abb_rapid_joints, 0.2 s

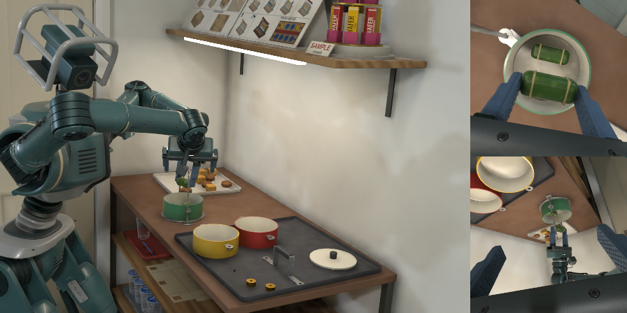R joints -51 146 60 102 -17 55 111, 399 -10 290, -22 68 -70, -95 -30 0, 110. L joints 40 104 -45 128 -72 82 -96, 268 374 124, -12 -18 -98, -85 53 1, 62. Torso joints 367. Base. Camera 842 -1462 725, -21 94 -26, 97 23 5
T_ROB_R: MoveAbsJ [-51.3,145.9,60.3,101.5,-17.2,55.4,111.0], vmax, fine, tool0;
T_ROB_R: g_MoveTo 110.0;
T_ROB_L: MoveAbsJ [40.4,103.6,-45.4,128.2,-72.2,81.7,-95.6], vmax, fine, tool0;
T_ROB_L: g_MoveTo 62.3;
Set_torso [366.8];
Set_base [0.0,0.0,0.0];

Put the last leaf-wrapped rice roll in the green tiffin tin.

T_ROB_L: MoveAbsJ [36.3,101.6,-50.8,127.7,-78.6,74.3,-95.8], vmax, fine, tool0;
T_ROB_L: g_MoveTo 61.7;
Set_base [0.1,-0.1,0.0];
